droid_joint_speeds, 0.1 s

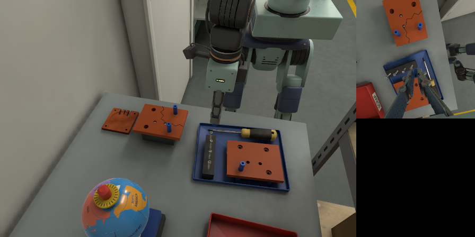R joints 37 36 14 104 -13 41 80, 474 -216 127, 1 -1 -100, -99 10 -1, 12. Torso joints 397. Base. Camera 902 -241 589, -65 -12 -75, -15 99 -3

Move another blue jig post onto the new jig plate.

[-0.23, 0.16, 0.19, 0.03, -0.27, -0.13, 0.59, 1.00, -0.009, 0.000, 0.000, 0.00]
